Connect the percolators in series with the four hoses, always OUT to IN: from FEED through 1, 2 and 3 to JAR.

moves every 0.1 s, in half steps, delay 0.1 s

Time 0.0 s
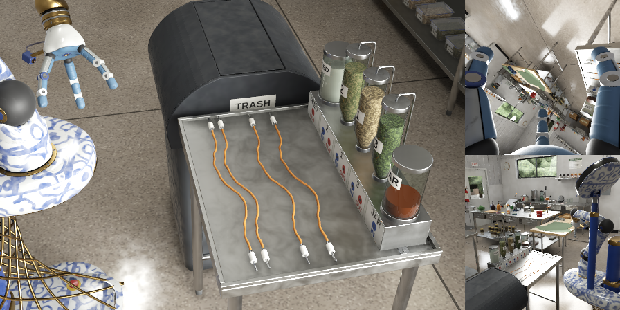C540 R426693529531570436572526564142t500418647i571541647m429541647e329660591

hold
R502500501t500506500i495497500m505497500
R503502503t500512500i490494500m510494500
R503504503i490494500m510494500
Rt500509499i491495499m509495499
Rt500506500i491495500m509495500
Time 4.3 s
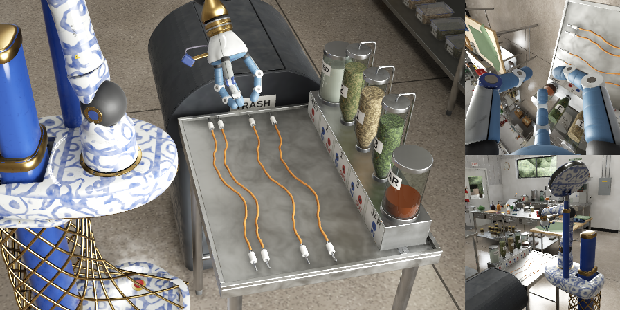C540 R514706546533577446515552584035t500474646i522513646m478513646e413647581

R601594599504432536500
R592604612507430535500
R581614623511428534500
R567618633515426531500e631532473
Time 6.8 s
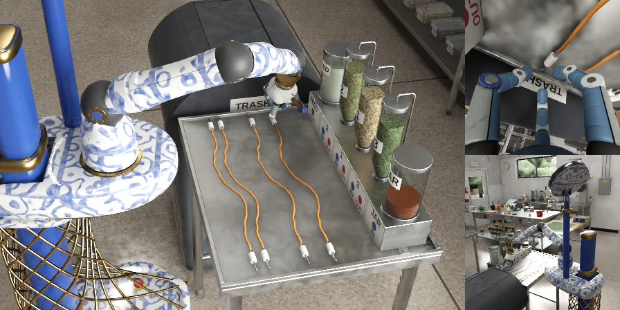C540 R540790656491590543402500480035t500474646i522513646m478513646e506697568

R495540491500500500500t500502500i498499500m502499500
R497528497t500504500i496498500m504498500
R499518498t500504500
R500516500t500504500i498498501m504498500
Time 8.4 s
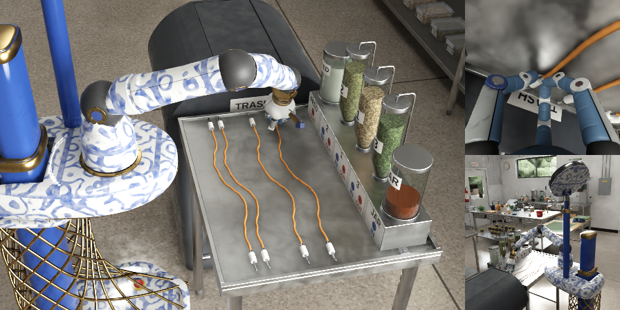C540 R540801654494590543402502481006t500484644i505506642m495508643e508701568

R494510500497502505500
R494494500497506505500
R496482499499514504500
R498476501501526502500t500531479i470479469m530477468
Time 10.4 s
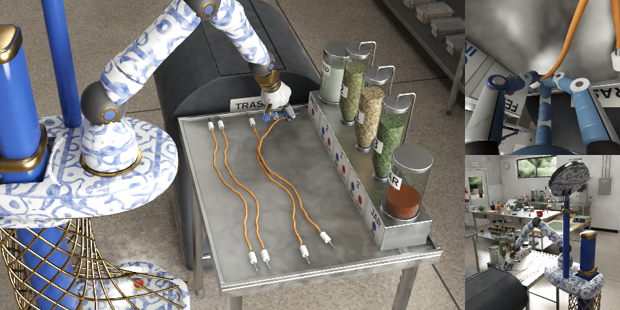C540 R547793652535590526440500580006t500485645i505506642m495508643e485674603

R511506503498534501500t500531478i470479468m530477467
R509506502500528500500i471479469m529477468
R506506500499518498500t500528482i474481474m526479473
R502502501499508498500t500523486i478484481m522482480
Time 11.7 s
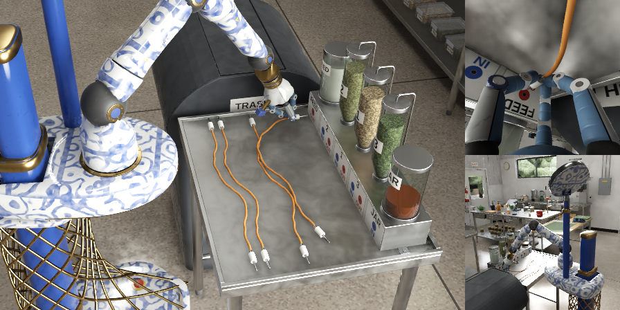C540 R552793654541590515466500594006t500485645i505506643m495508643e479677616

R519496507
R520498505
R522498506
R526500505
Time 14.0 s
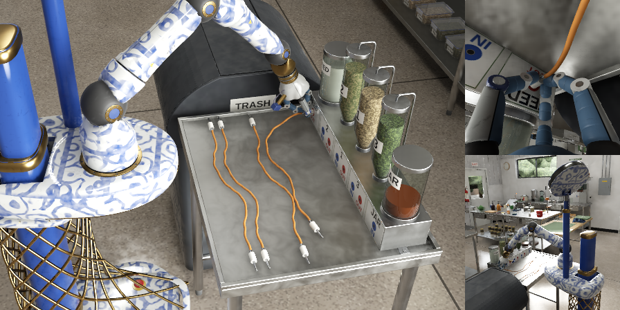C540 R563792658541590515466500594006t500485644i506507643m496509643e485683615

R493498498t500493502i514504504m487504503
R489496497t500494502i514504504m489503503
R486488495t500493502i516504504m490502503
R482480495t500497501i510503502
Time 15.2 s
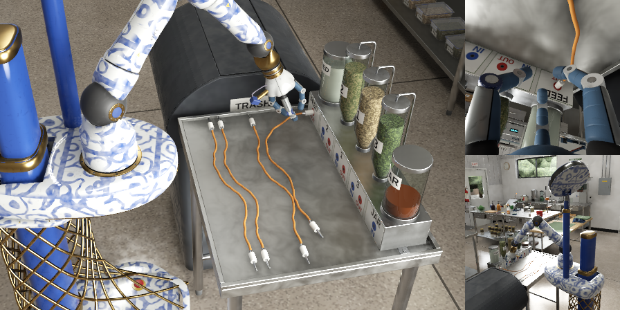C540 R552779636543590501498500600036t500474647i523513646m477513647e470668613

R508504400498538501500e503500495
R510504400498538501500e507500494
R511504402500538500500e511502493
R511506402500538500500e514504492
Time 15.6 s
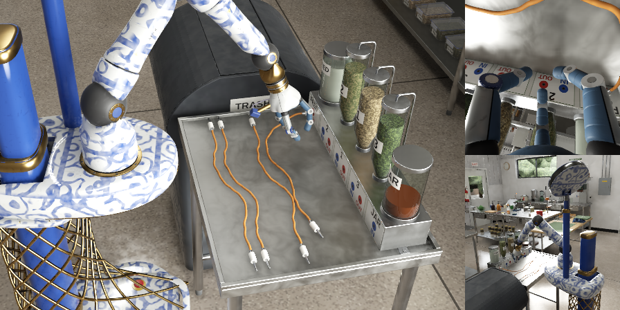C540 R554780614542590489526500597036t500474647i523513646m477513647e470667611

R510506400498536501500e516508491
R510504400498536501500
R509504402498538501500
R509504402500538500500
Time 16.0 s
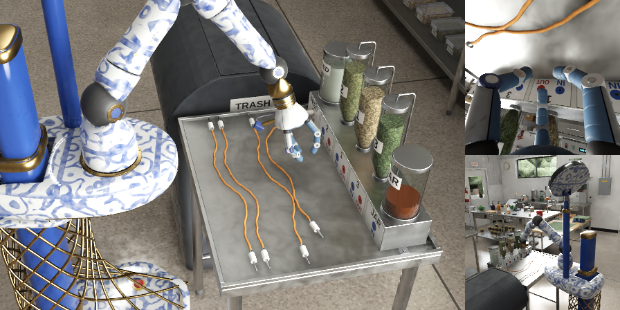C540 R556781592537590478551500586036t500474647i523513646m477513647e474668608

R511504402500536500500
R512504399498536501500
R511506402498538501500
R511506402500538500500
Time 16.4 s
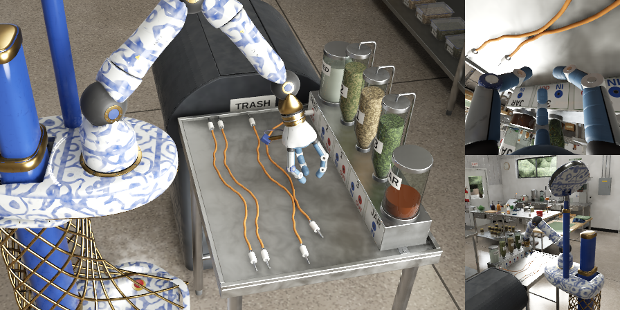C540 R558783571529590469573500568036t500474647i523513646m477513647e480671604

R511512402499536498500
R508518409499534498500
R508522429498528501500
R506520453498520501500
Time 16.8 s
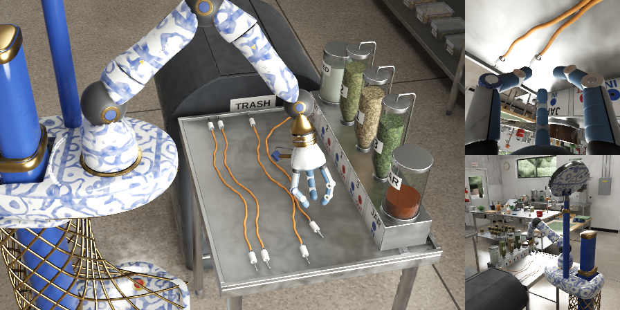C540 R560786550520590462588500547036t500474647i523513646m477513647e489676598

R502512477500510500500
hold
hold
R501500502
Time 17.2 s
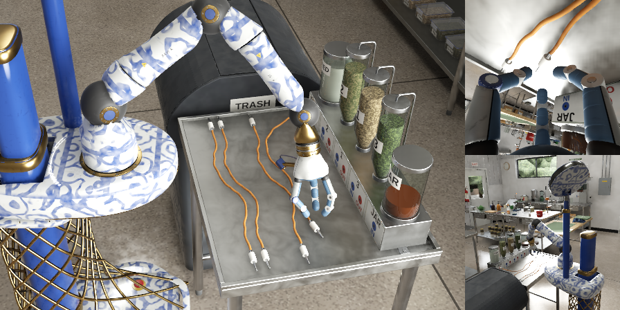C540 R561788546517590461591500541036t500474647i523513646m477513647e493680596

R500504500
R500518500
R500534500499498498500
R500542500
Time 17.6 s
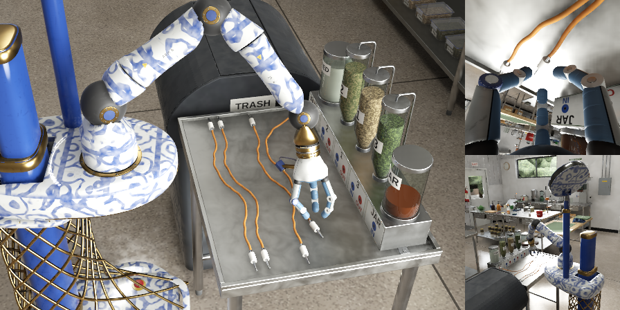C540 R561791546517590461591500541036t500474647i523513646m477513647e493681596

R498540501t500503500i498499500m503499500
R498530501t500505500i496498500m505498500
R500518500t500505500
R500514500498500501500t500505500i498498501m505497500
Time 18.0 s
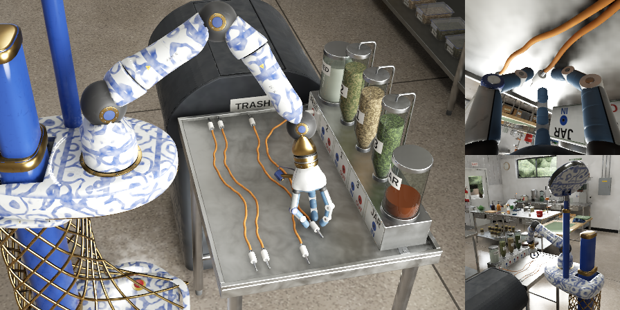C540 R561798546518590461591499542028t500478647i518511645m480512647e496685596

R499516498t500505500i499499502m505497500
R499518498t500505500i501499503m505497500
R499520496500500500500t500505500i502500503m505497500
Rt500500501i502499503m500499499
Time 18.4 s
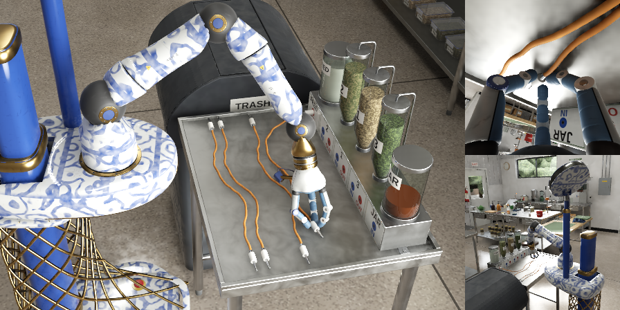C540 R561799546518590460591500541016t500483647i510509644m485509647e497687597

Rt500501500i505500503m502498499
Rt500514493i489490493m520488488
Rt500527483i474482478m535479472
Rt500536474i466477464m541476458
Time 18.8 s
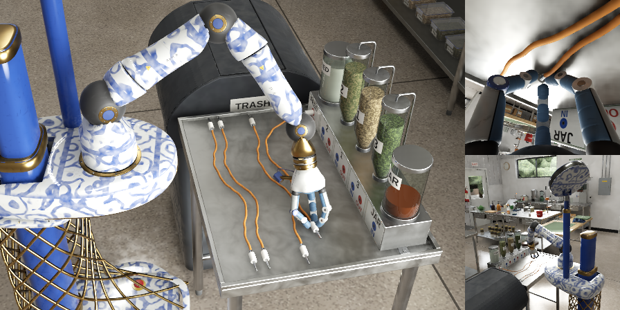C540 R560799546518590460591500541010t500484645i507507644m491508645e497687597

Ri468478465m534476462
R504512501t500534476i469479466m532476463
R505496505502496499500
R505476509502490499500
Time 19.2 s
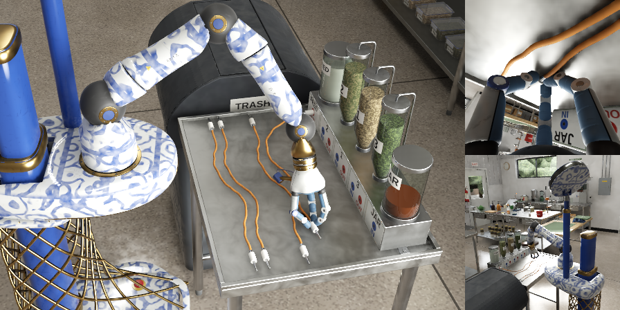C540 R560800546518590460591501542006t500486645i506507643m496509643e497687597

R502456514501480498500t500531479i471479470m530476467
R498450521499470498500t500526484i475482478m525479475
R500456529500464500500t500524486i478484481m522480478
R500466537500462500500
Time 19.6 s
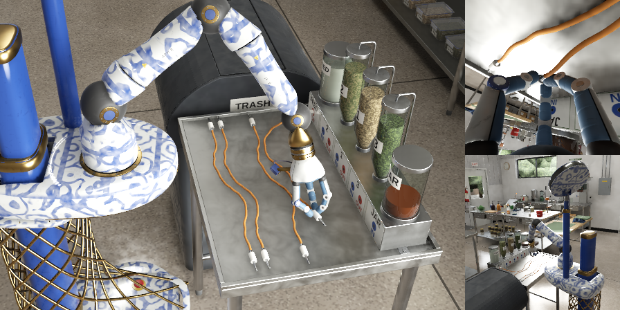C540 R561791550525590464582500557006t500485645i506507643m496509644e492680596

R497476542500464500500t500528482i474482475m526479473
R495488549500464500500i475482476m526479474
R495494551502464499500t500525485i478484480m523481478
R495496551502464499500t500526484i476483478m524480476
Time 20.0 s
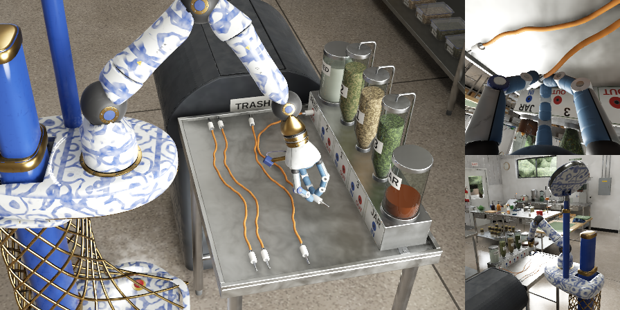C540 R560787560534590472563500577006t500485645i506507643m496509643e486672594

R495496551500464500500t500529481i473481474m527478471
R496498553500464500500t500526484i476483478m524480476
R496498553502464499500i476483479
R497496551502464499500t500525485i478484480m523481478
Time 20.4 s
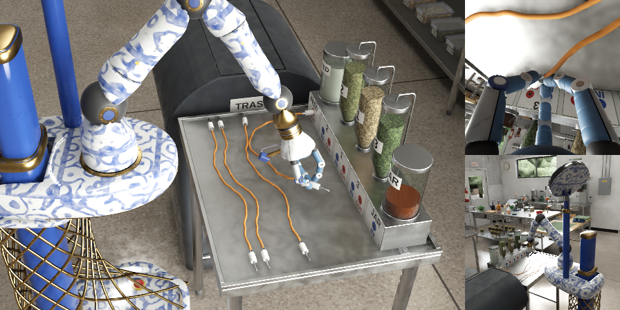C540 R559786572541590482540500592006t500485645i506507643m496509643e483668592

R495498549501464502500
R497498551500464500500t500527484i476483478m524480476
R501502551502464499500t500525485i478484480m523481478
R503506551502462499500
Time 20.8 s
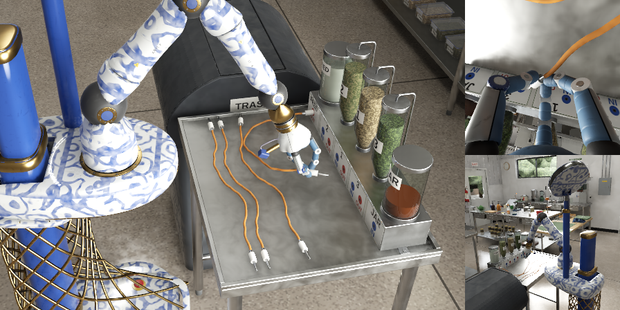C540 R559786583544590493514500599006t500485645i506507643m496509644e481666588

R509512547502464499500t500527484i476483478m524480476
R513516546500464500500t500526484i476483479
R518522543500464500500t500525485i477484480m523481478
R520522536502466499500
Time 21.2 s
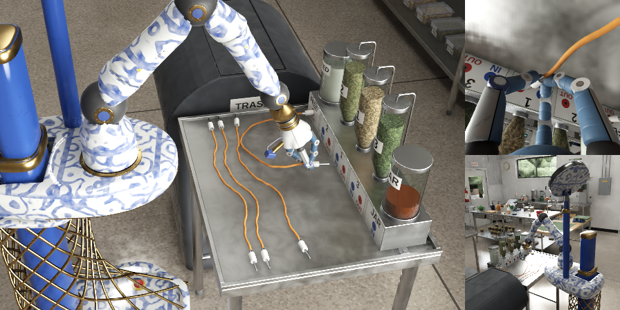C540 R561789594544590505487501599006t500485645i506507643m496509643e484667582

R517520526502472501500t500527484i476483478m524480476
R513514517502480499500t500530480i473481473m527478471
R506506509502490499500t500525485i477484480m523480478
R501502504
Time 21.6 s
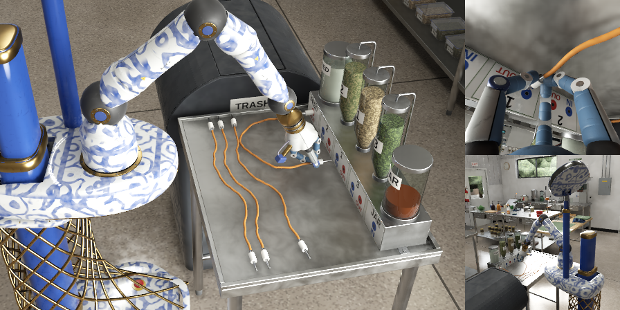C540 R565793599542590514469500595006t500485645i506507643m496509643e490672575

hold
hold
R507494504498502501500
R515490510
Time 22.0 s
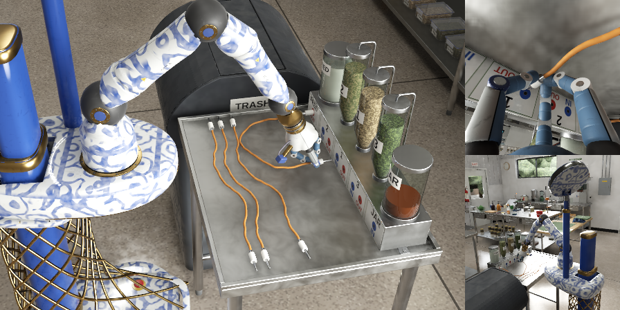C540 R565793599542590514469500595006t500485645i506507643m496509644e491673574

R519492509
R518496505500502500500
R519500503
R520500505
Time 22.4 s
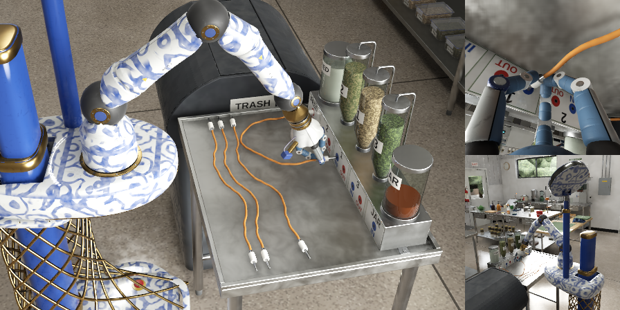C540 R569792601542590513470500595006t500485645i506507643m496509644e491674575

R522498506e510512506
R524500506e510512506
R529500509t500528482i474482476m525479474e513514503
R529500507t500531478i471480470m529477468e513516501
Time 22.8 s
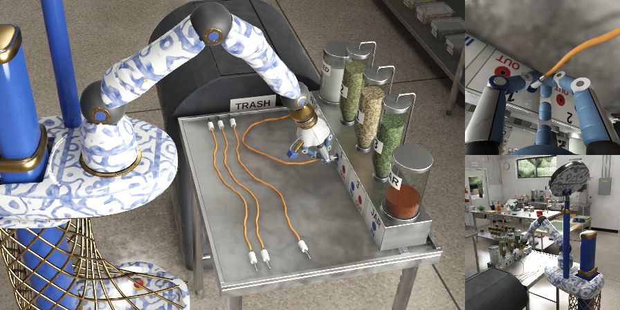C540 R573792602541590512470500595007t500485645i507507643m497509643e493676576

R536498509t500534475i467479465m530475463e513518501
R540498510m530475464e515518500
R529500509t500533476e511514501
Ri467478466e506508500
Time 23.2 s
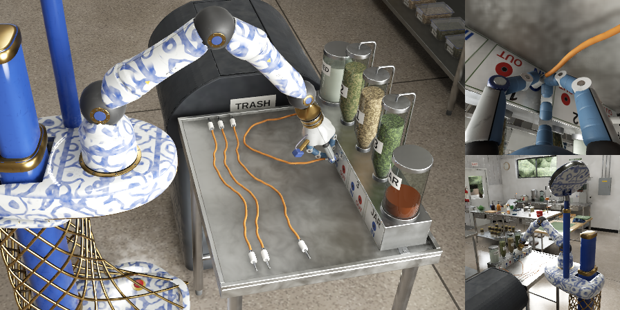C540 R576792603540591512471500596007t500487644i508507643m498510643e495679576

R522500506
hold
R520500505
R511500503
R502500501
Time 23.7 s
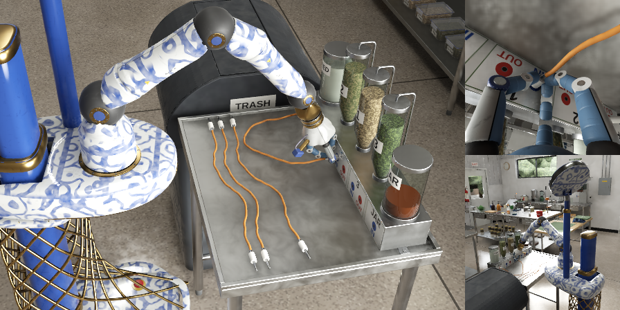C540 R576792603540591512471500596007t500486644i508507643m498509643e496679576

R498500501
R496500499i467478466
R496500499500498500500
hold
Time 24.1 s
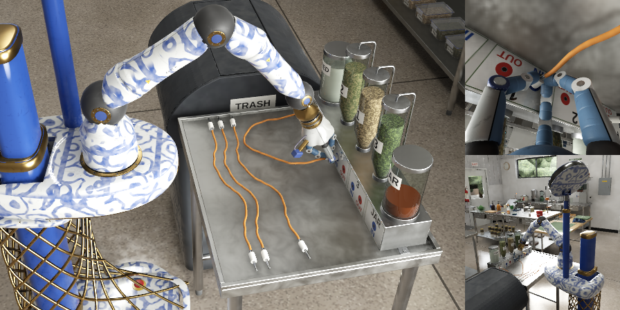C540 R575792603542590513471500596006t500486644i507507643m497509643e495678576

hold
R498500501t500530480i471480471m529478469
Rt500516491i484488488m514487486
Rt500499500i504499501m494500500
Rt500492502i512504504m486505503
R494498500t500492502i514504504m487504503
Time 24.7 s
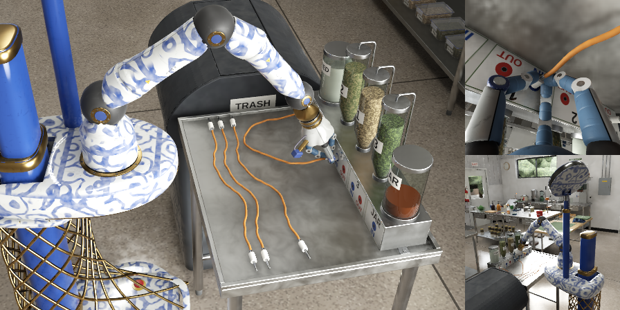C540 R575792603542590513470500595008t500485645i507507643m496510643e495678576

R491496496i514503504m489500503
R487488497t500496501i508503502m493500502
R482478496t500498500i503502500m495500501
R471464493500496500500t500497500i502502499m495502500
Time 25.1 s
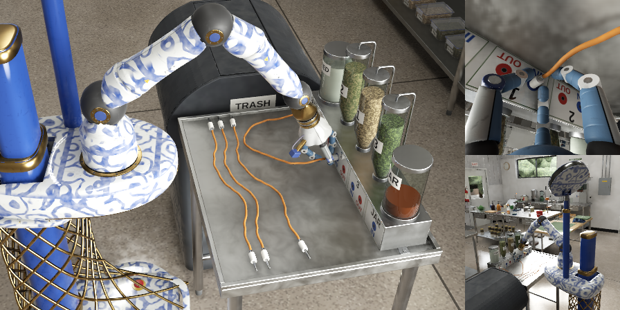C540 R573791602541590513470500595029t500477647i521511647m482511647e493676576

R462456492500488500500
R451454497500476500500i501501500
R444458507500468500500
R440476524501464502500
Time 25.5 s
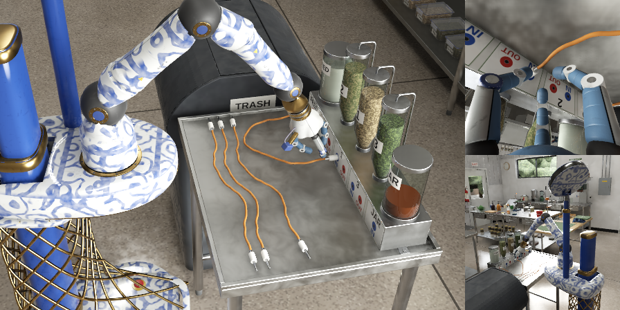C540 R565782601541590516461501592035t500475647i523513646m478513647e486668570

R441496541501462502500
R443504551501460502500
R442506553500460500500
R442506553500462500500
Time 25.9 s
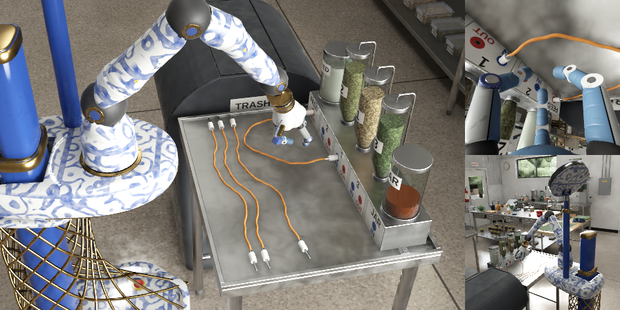C540 R552779609534590526437501578036t500474647i523513647m478513647e482665563

R444506553501462502500
R443506551501460502500
R443506551501462502500
R442506553501462502500
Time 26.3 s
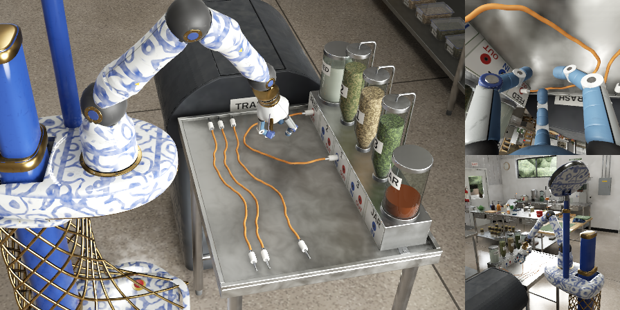C540 R540781621525590534418501557036t500474647i523513647m477513647e482666560

R442506553501462502500
R443506551500462500500e513510503
R444506553500462500500e515512508
R444508553501462502500e519516507
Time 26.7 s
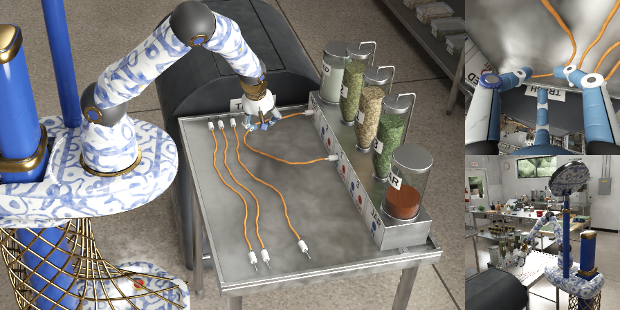C540 R527782632514591539405501531036t500474647i523513647m477513647e484668560

R443508551502462501500e521520509
R443514551502462501500
R449520547500464500500
R460522538500470500500
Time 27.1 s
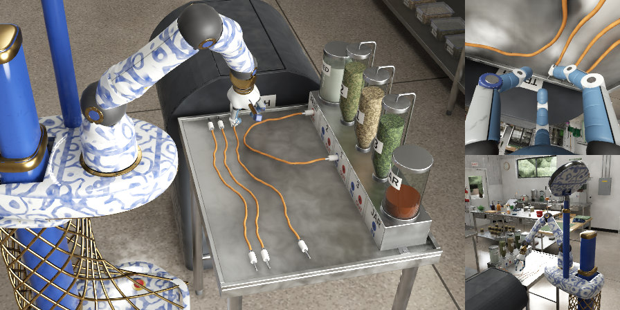C540 R514785643502591542400501503036t500474647i523513647m477513647e489671563

R473518524500478500500
R487510512
hold
hold
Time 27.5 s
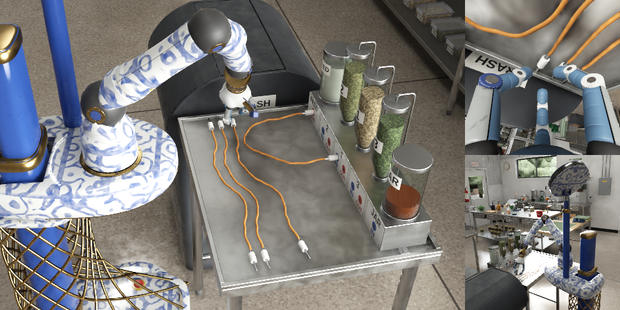C540 R507789649495591541401501487036t500474647i523513647m477513647e493675567

hold
R501520502501498502500
R501538502
R503544503
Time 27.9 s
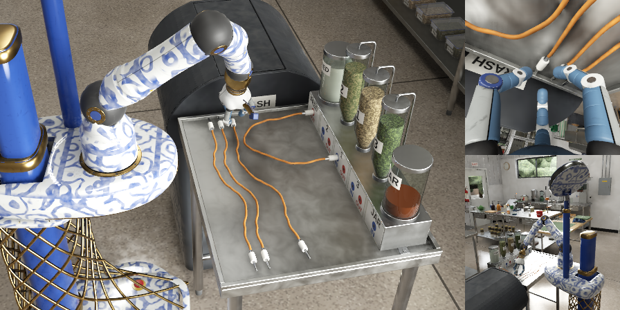C540 R507792650494591542401500486036t500474647i523513647m477513647e494677567

R501540504t500503500i497498500m502499500
R501528502t500506500i495497500m504497500
R502516499
R499514498t500506500i497498501m504497500
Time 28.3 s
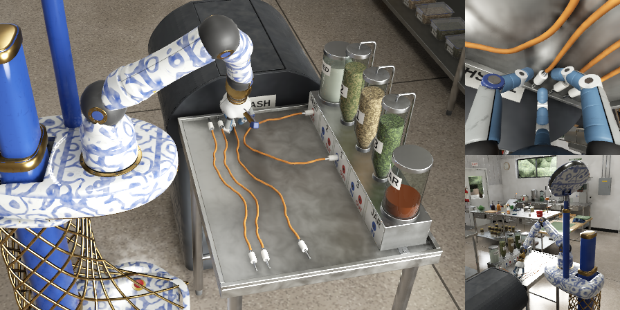C540 R508799650494591542401500486028t500478647i518511646m480512647e498681571

R500516500t500506500i498498501m504498500
R501516502t500505500i500498502m504498500
R501518502t500505500i502498503m505498500
Rt500501500i505500502m502499499
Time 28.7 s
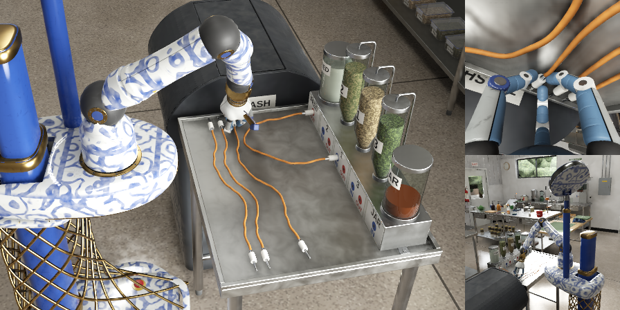C540 R508800650495591542401501486016t500484647i509509644m483510647e498682572

R496518501t500515493i488490493m519488489
Rt500528482i474481477m534479472
Rt500536473i465476463m540475459
Rt500535475i468477465m532476465
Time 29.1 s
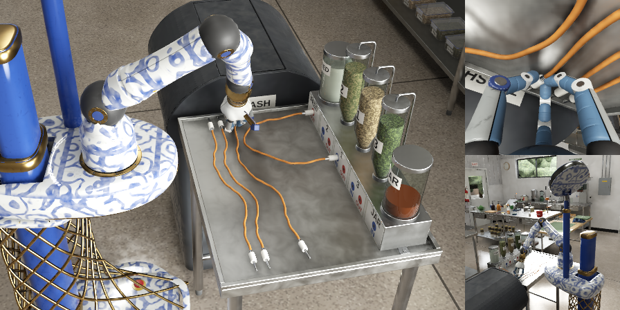C540 R509800650496590542401502486007t500486645i506508643m495510643e498682572

hold
R494512500497500505500
R498494499497504505500
R503474495497510505500
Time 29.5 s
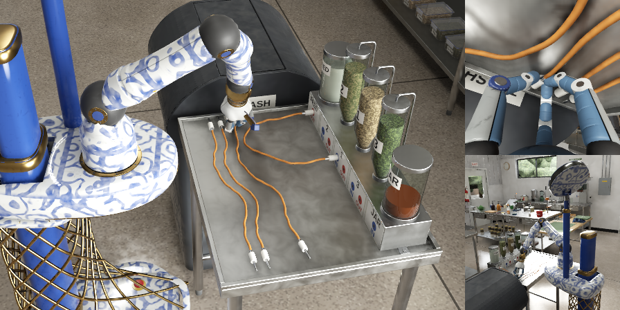C540 R508800650495591542401501486006t500487645i506508643m496510642e498682572

R514456492501522502500t500532478i470479469m527476470
R525454487500532500500t500527483i475481477m522479478
R535464482500538500500t500525485i477483480m520481481
R540476479500538500500t500526484i476482478m521480479
